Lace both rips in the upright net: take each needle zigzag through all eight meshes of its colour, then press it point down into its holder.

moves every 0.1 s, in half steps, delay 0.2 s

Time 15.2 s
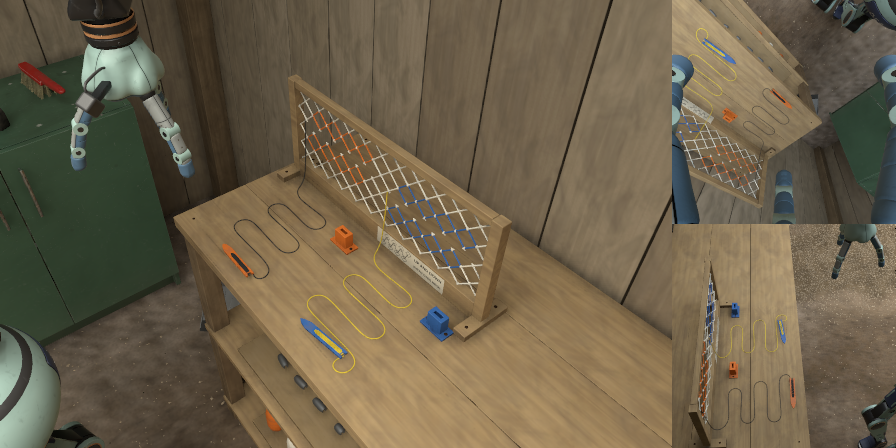C542 R431618412499600500421500561142t500418647i571541647m429541647e346560401

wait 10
R500494500
R502482501e499482497
R500476500e499470497
R502482501e499472497
R501500503
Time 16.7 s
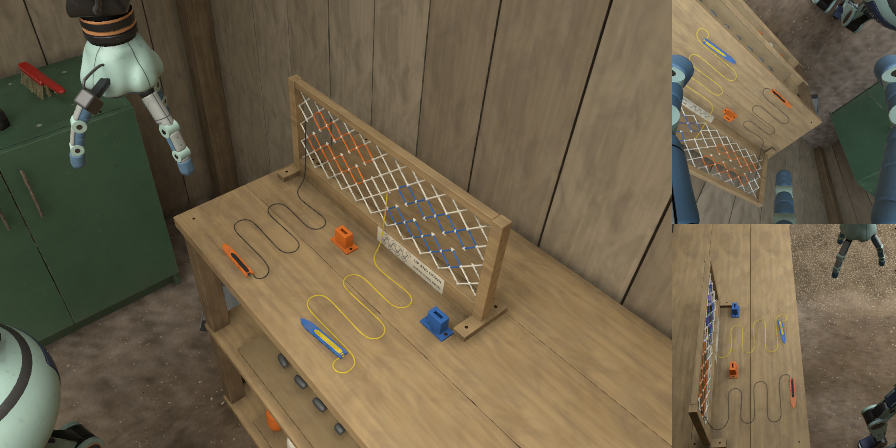C542 R431616412499600500421500561142t500418647i571541647m429541647e346559401

hold
R496500495
hold
hold
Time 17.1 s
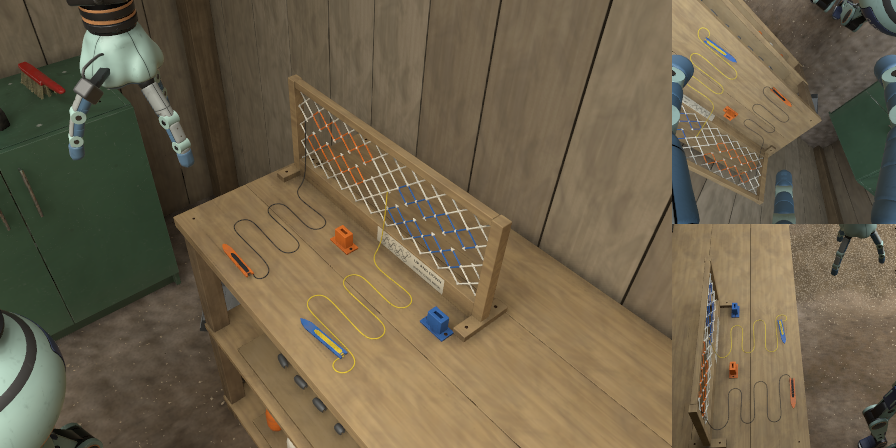C542 R432614412499600499421500561142t500418647i571541647m429541647e346556400

R491542525500498500500t500509500i492495500m508495500
R476582544500496500500t500512500i490494500m510494500
R470594552500496500500t500511500i490495500m510495500
R472594553501496498500t500508499i491495499m509495499
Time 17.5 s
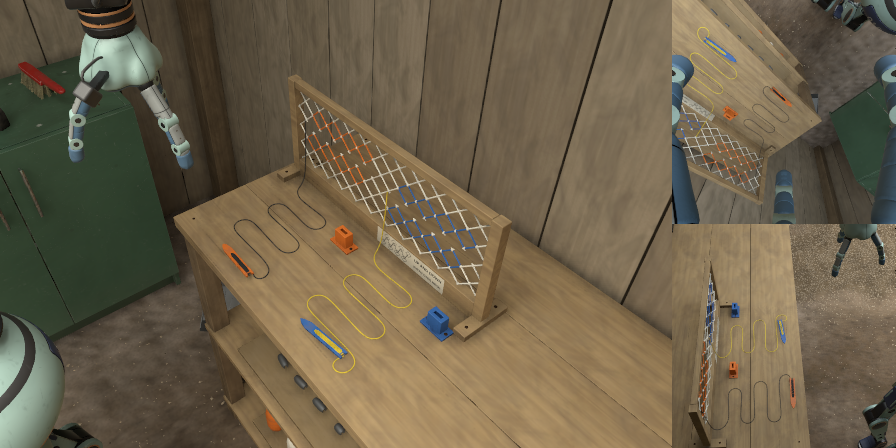C542 R431618414499600500420500560142t500420647i569540647m431540647e345556400

R473596552501496498500t500506500i491495500m509495500
R470596552502496501500t500505500i491494500m509494500
R470594552502496501500t500506500i490494500m510494500
R473596552501496498500t500507500i490494500m510494500
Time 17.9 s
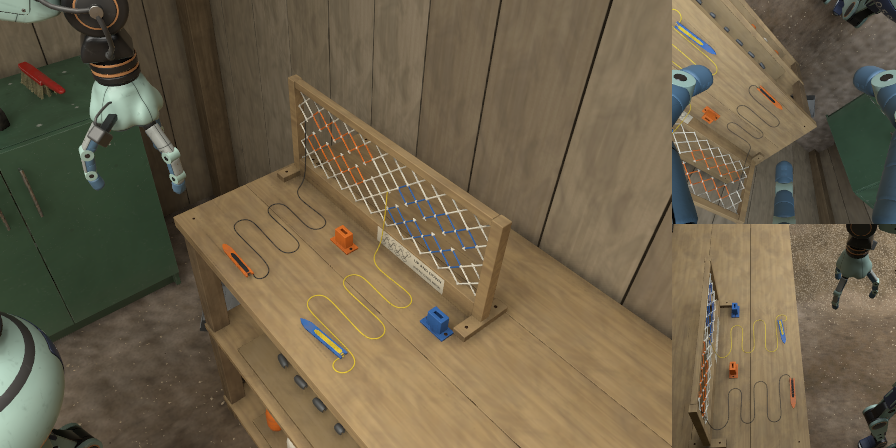C542 R424639426500600499418500558115t500433647i556533647m444533647e344556399

R473596552501496498500t500508500i490495500m510495500
R472594553503496499500t500508500i490494499m510494499
R472596553503496499500t500508500i490494495m510494495
R473594552502496501500t500508500i490494492m510494492
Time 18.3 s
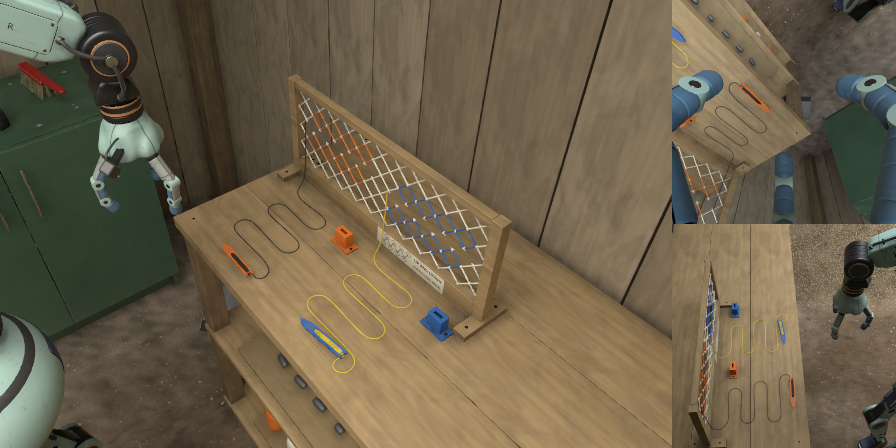C542 R418661437500600499416501555092t500441647i545526647m455526647e350556401

R473594552502496501500t500509500i488493487m512493487
R474590550503496499500t500511496i490494490m510494490
R479570539503496499500t500512492i491495493m509495493
R485548526t500512489i497499498m503499498
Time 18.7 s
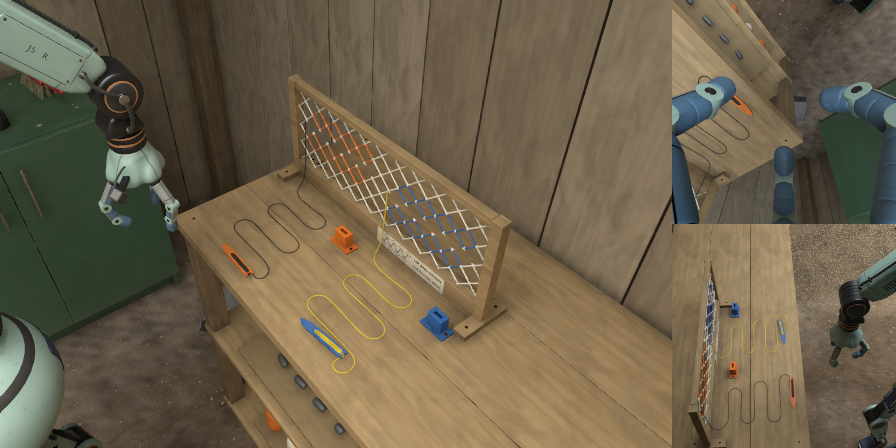C542 R411682448499600499415500552066t500451647i532518639m468518639e362559410

R494522513t500512489i497498499m503498499
Rt500510493i498499500m502499500
Rt500507497i499500500m501500500
Rt500499503i494497497m506497497
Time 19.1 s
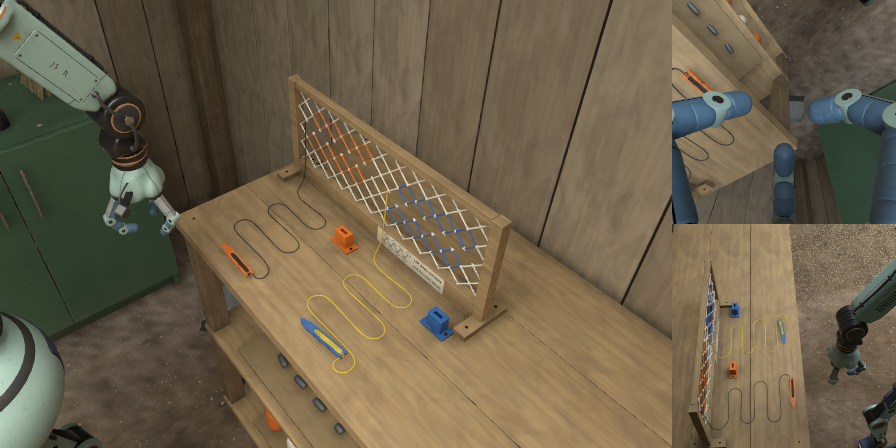C542 R408693455500600500414500551044t500466636i524514633m476514633e368562418

Rt500495503i499500500m501500500
Rt500499499
Rt500503497 B500499499
B502496498
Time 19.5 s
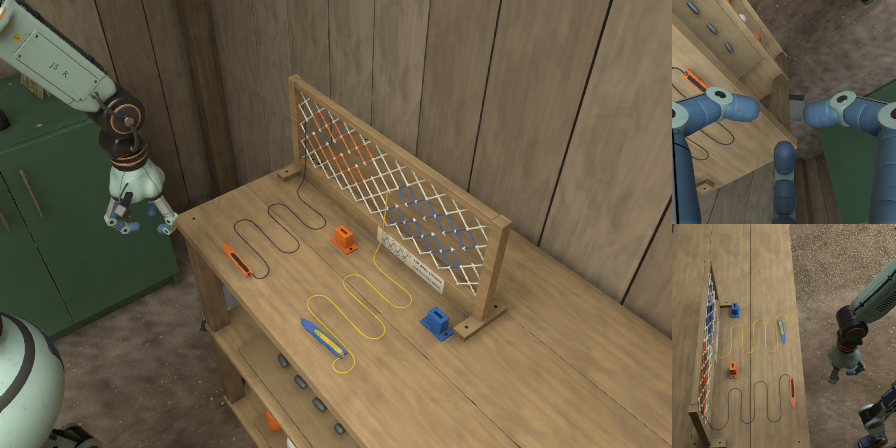C542 R408693455500600500414500551036t500469636i521512631m479512631e368562418

Rt500503499i500499500m500499500 B504492495
Rt500503500i501500500m499500500 B506487493
Rt500502500 B508483490
B510479488
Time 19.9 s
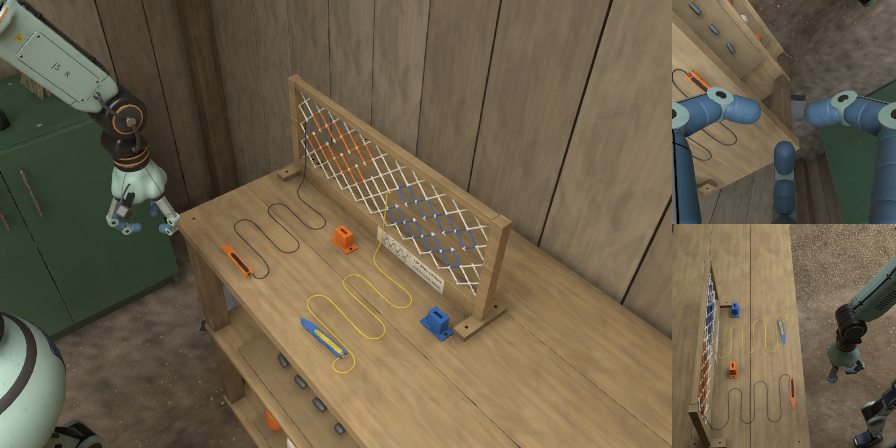C542 R410693454500600500414500551037t500472633i522513632m478513632e370562417

B512475486
B513472484
B515469482
B516467481
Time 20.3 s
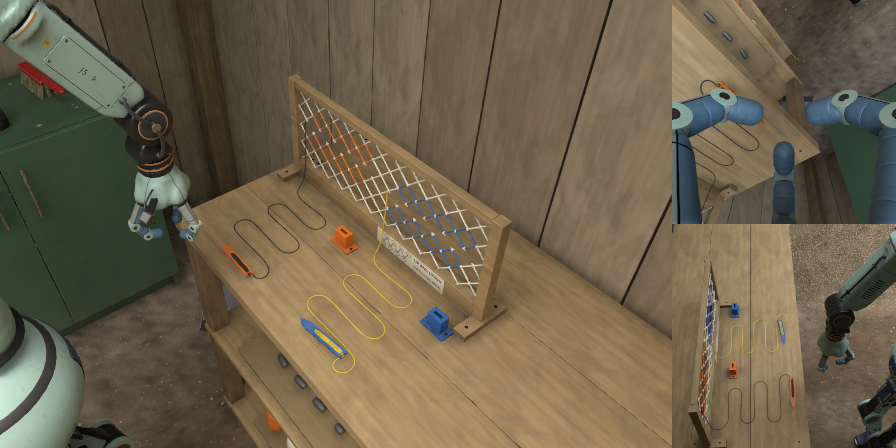C542 R421693449500600500416500554036t500474633i523513632m477513632e380562414

B516465480
B517464479
B517463478
B517462478
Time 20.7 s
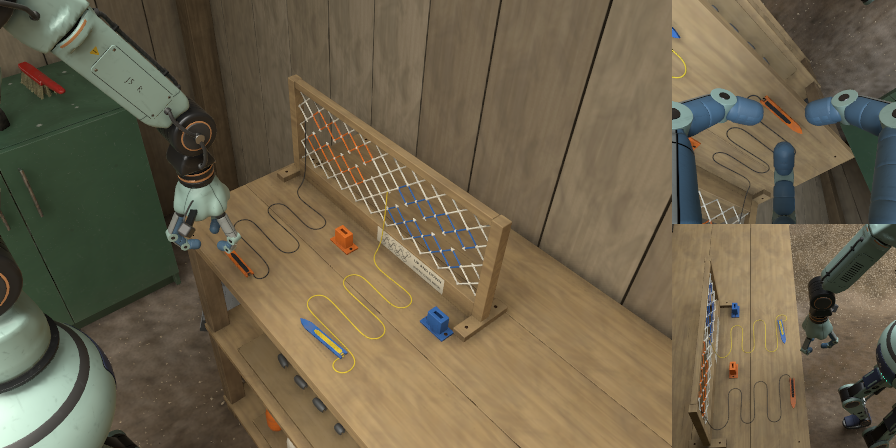C542 R440693441500600500419500559036t500474633i523513632m477513632e397562409

B517463478
B517464479
B517464479
B516466480
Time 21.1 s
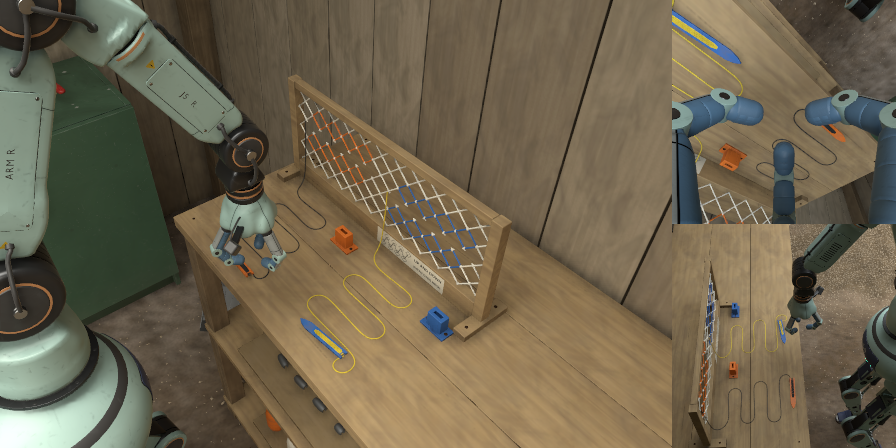C542 R461693431500600500423499564036t500474633i523513632m477513632e415562401

B515469482
B514471484
B512474485
B510478487
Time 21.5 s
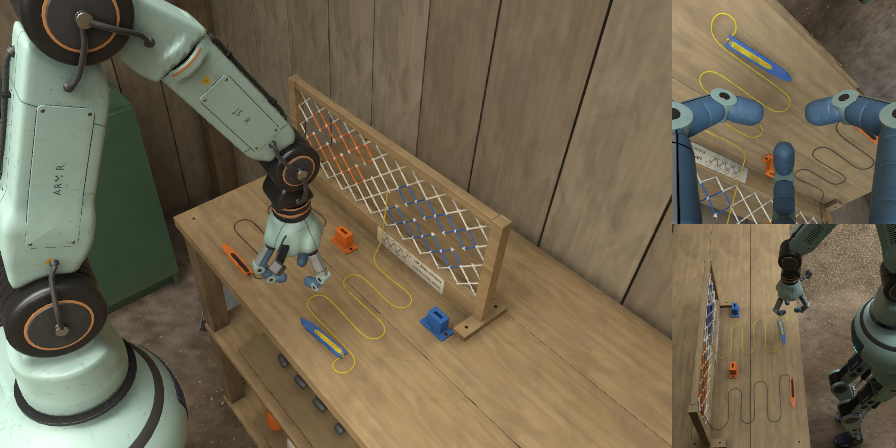C542 R477693421500600500427499568036t500474633i523513632m477513632e432562393

B509482489
B507485491
B505490494
B503494497
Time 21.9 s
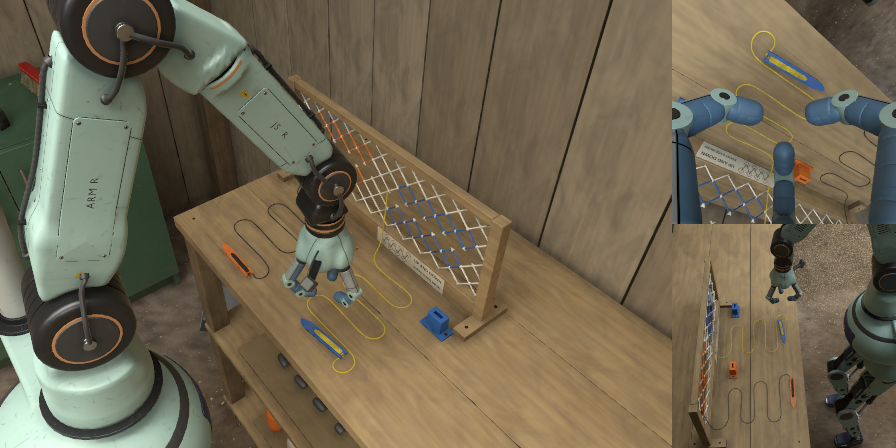C542 R491693412500600500430499572036t500474633i523513632m477513632e443562387

hold
hold
R500544500
R504588501498500499500
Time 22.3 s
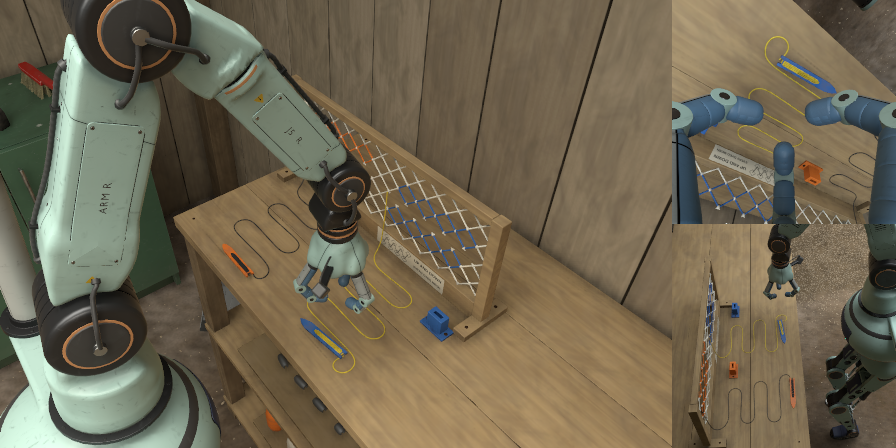C542 R495693410500600500431499573036t500474633i523513632m477513632e446562386

R506600502
R503598502498500499500
R500590500
R500578500499500497500
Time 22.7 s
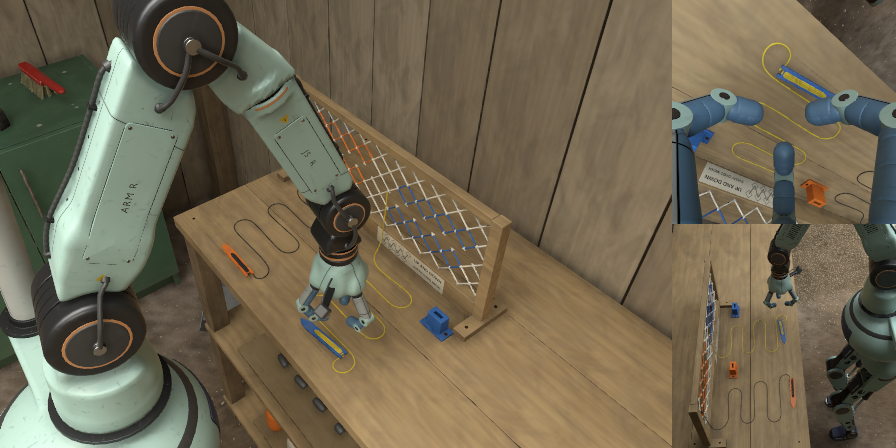C542 R495708410500600499431500573036t500474633i523513632m477513632e458568392

R501556498
R500538500
R500518500
hold
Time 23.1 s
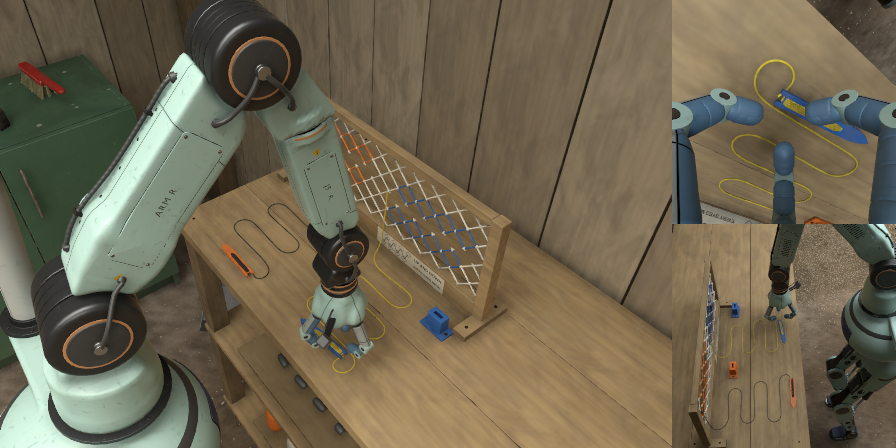C542 R495725410501600499431501572036t500474633i523513632m477513632e471579399

hold
hold
hold
R502516501
R503532499
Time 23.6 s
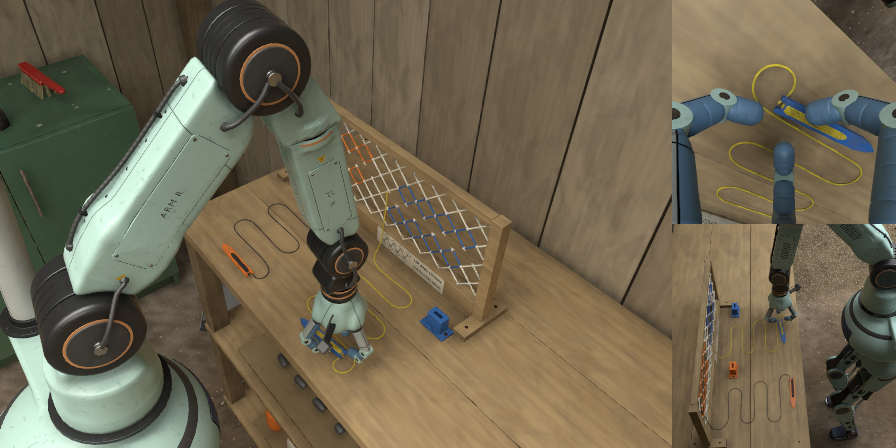C542 R495727410501600499431501573036t500474633i523513632m477513632e473581400

R503530499
R500522500
R498514499
R500510500
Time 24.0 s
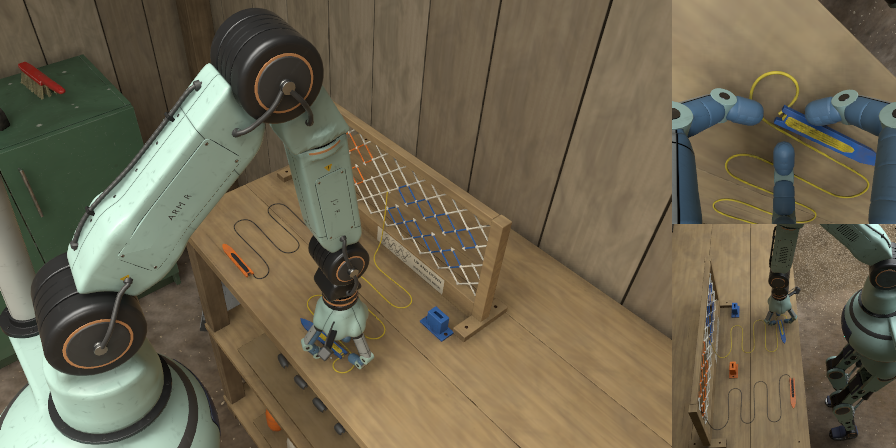C542 R496732410501600499431501573036t500474633i523513632m477513632e476585402

hold
hold
hold
Rt500505500i495497500m505497500
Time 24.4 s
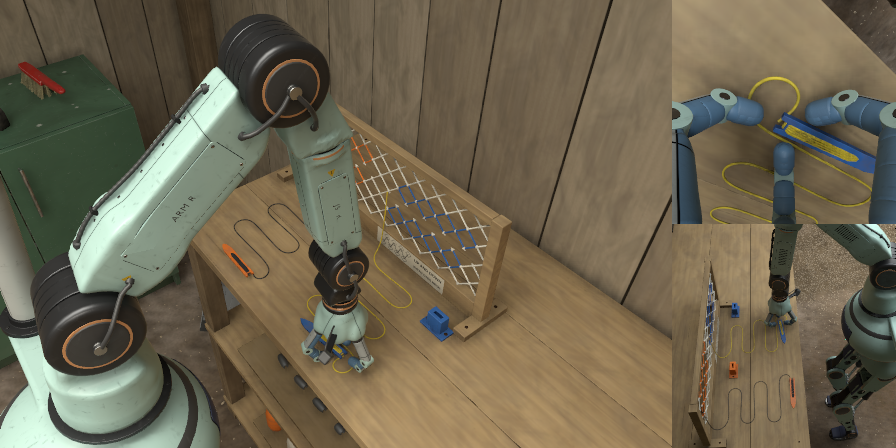C542 R495734410501600499431502573036t500474632i523513632m477513632e478586403

Rt500511500i490494500m510494500
Rt500511500m510494500
Rt500500499i499499499m502499499
Rt500501498i496498497m504498497
Rt500503498i494497496m506497496
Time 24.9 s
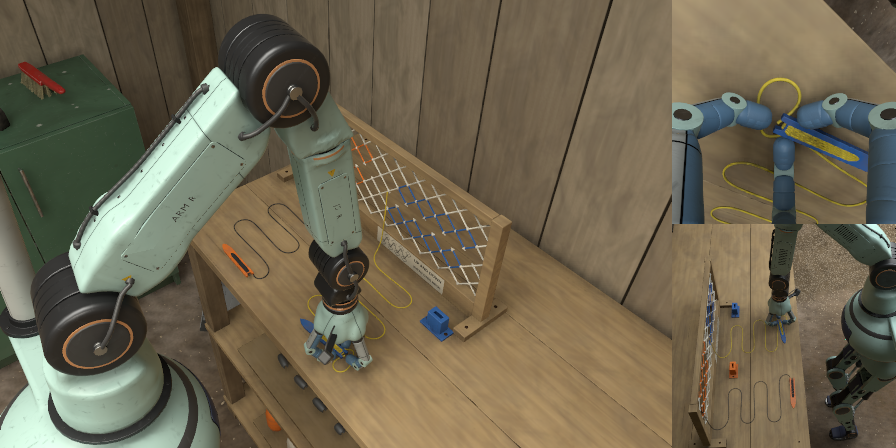C542 R496734410501600499431502573020t500483632i516509632m484509633e478586403

hold
hold
Ri494498498
Rm506498497
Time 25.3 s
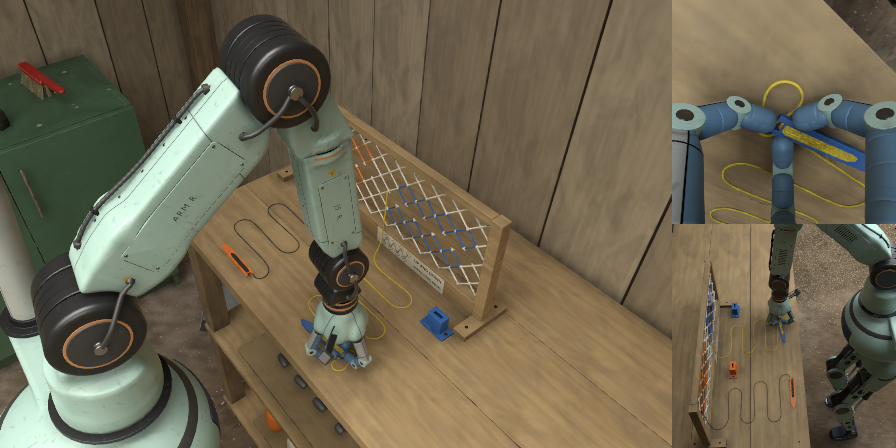C542 R495735410501600499431502573016t500485630i515507631m485507631e478587403

Rt500502499
R500498500
R500490500i493498497m507498497
R498480499
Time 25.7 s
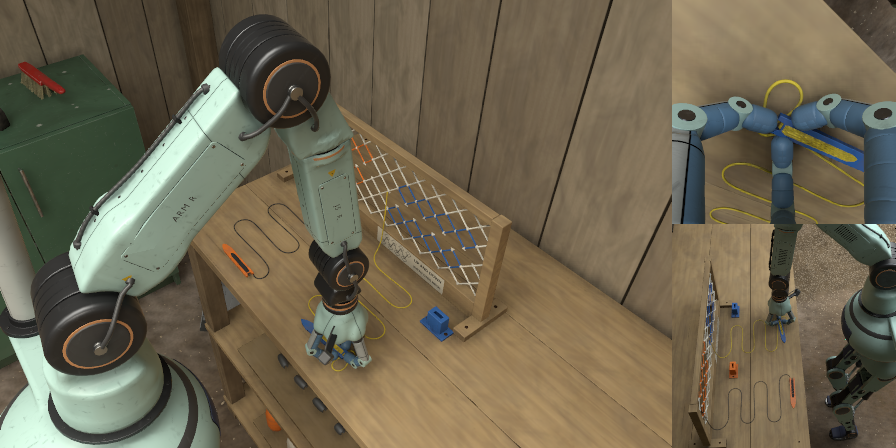C542 R495734410501600499431501573015t500485631i515507631m485507631e478586403

R498466499
R499454502t500503499
R501446506500504500500
R499446509500508500500
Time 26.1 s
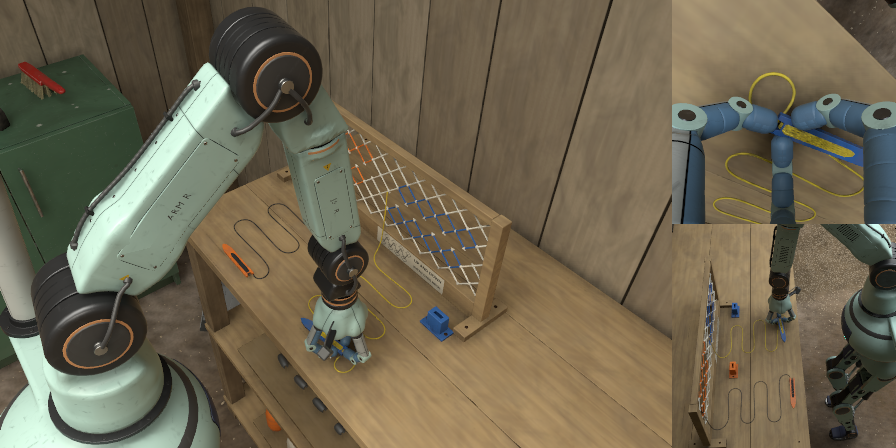C542 R495730410501600499431502573015t500486631i515507632m486507632e475583401

R498462518502518501500
R498482528502528501500
R500492533503534499500
R500494533504536501500
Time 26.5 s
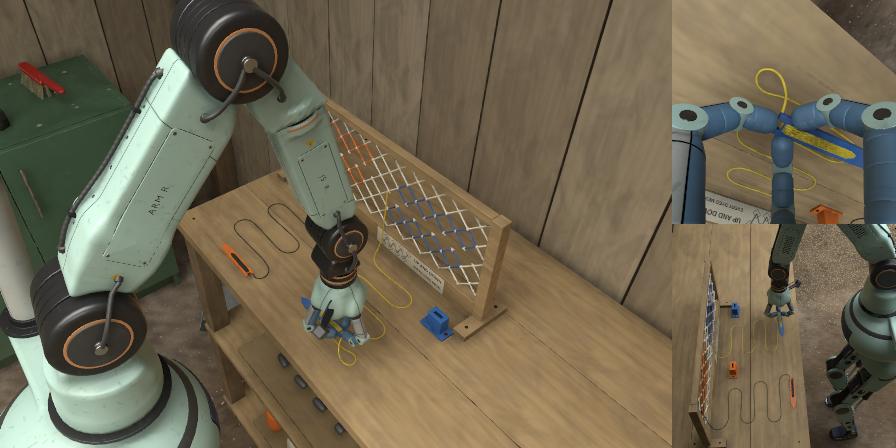C542 R495720411501600499435502576014t500486631i515507632m486507632e467575398

R498494532504536501500
R498494532504536501500
R497494534504536501500
R497494534503536499500
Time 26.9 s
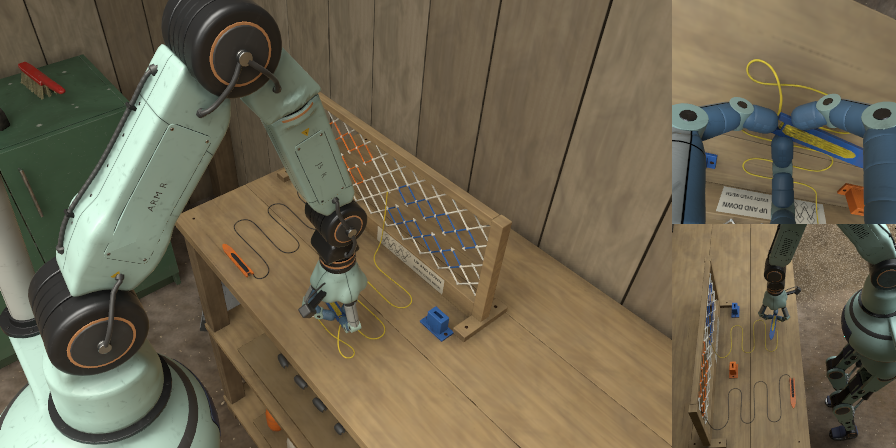C542 R495718419501600501460500592014t500486631i515507632m486507632e465575400

R498494532503536499500
R498494532504534501500
R500494533504536501500
R498496532503536499500
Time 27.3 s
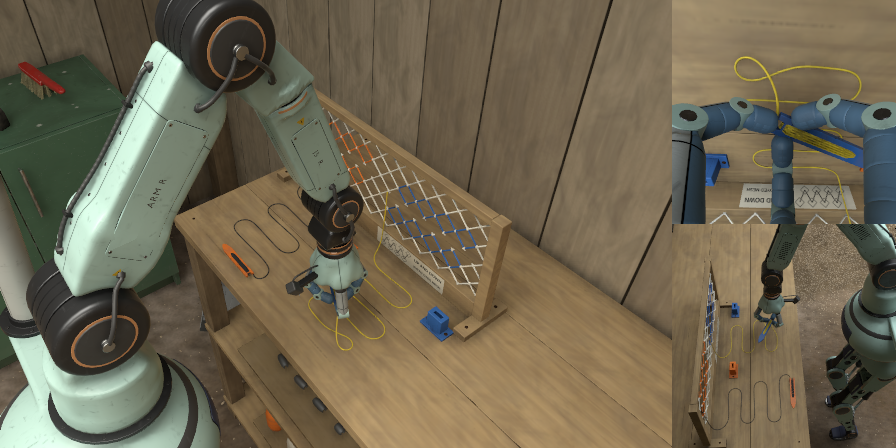C542 R494717426502600502483498599014t500486631i515507632m486507632e463575403

R497496534503536499500
R497494534504534501500
R498494532504534501500
R498494532504536501500
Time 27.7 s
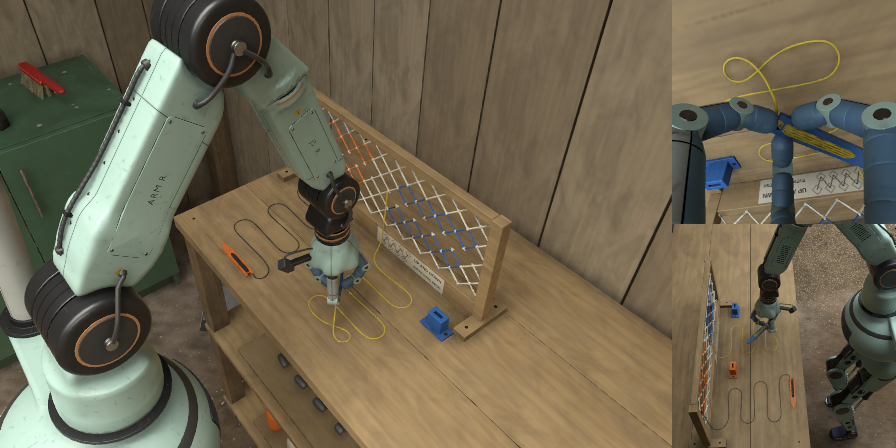C542 R494716433503600504511496599014t500486631i515507632m486507632e461575406

R497494534503536499500
R498494535503536499500
R498494532504536501500
R498494532504536501500
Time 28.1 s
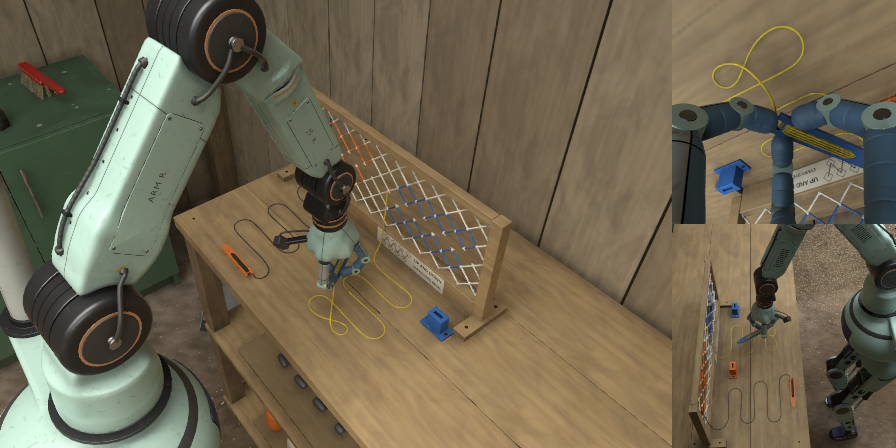C542 R493714441505600505541493591014t500486631i515507632m486507632e459575408

R497494534503536499500
R497494534503534499500
R500494533504536501500
R501494532504534501500
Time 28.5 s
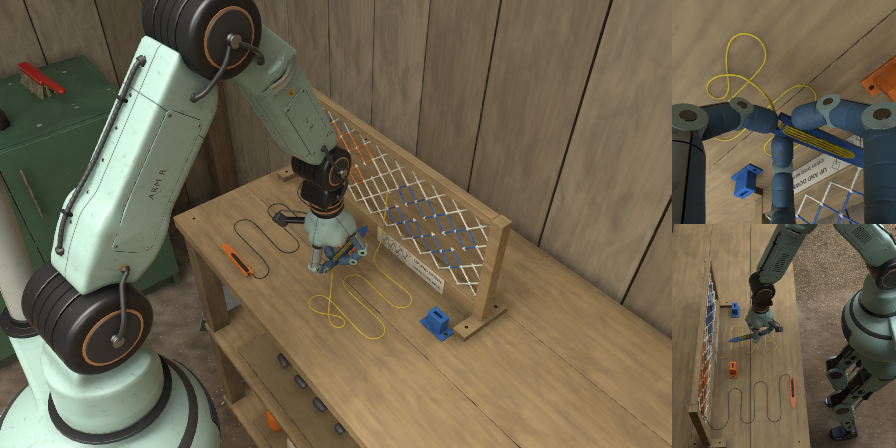C542 R493713449507600506564491576014t500486631i515507632m486507632e458576411

R510498533503526499500
R518504531502518501500
R522506524502510501500
R522506514
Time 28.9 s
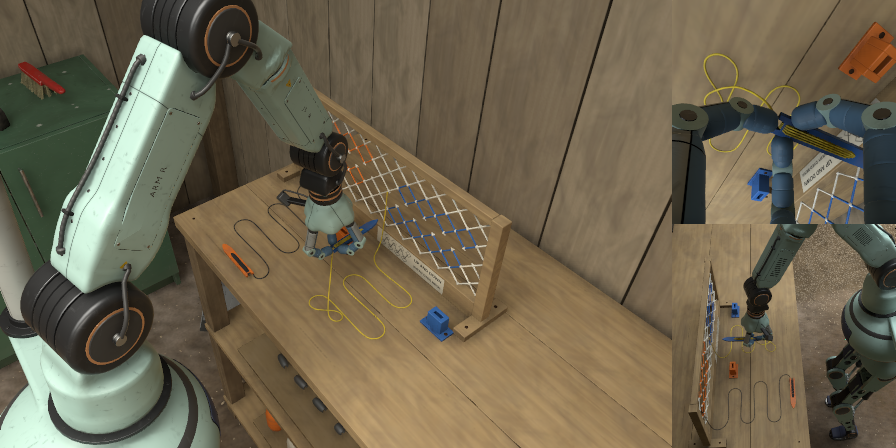C542 R493712455508599506579490560014t500486631i515507632m486507632e457577414

R513502506
R503500502
hold
hold
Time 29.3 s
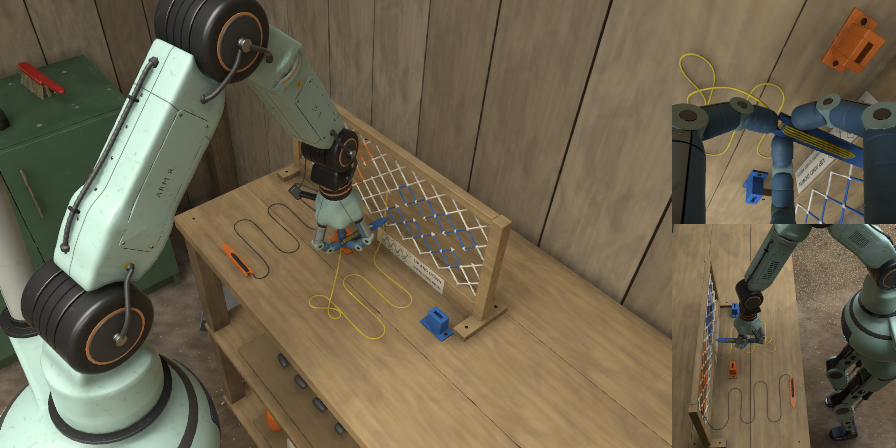C542 R498713460508599506583490555014t500486631i515507632m486507632e459580416

hold
R500500500498500499500
R512500503498498499500
R531502511500494500500
R544504517500494500500
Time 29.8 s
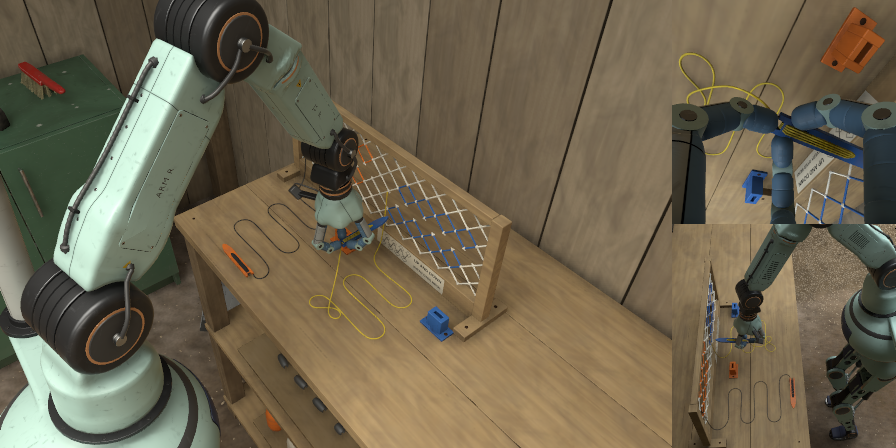C542 R498713460508599506583490555014t500486631i515507632m486507632e459580416

R550502526501496498500
R549502530
R546502533500498500500
R539502528
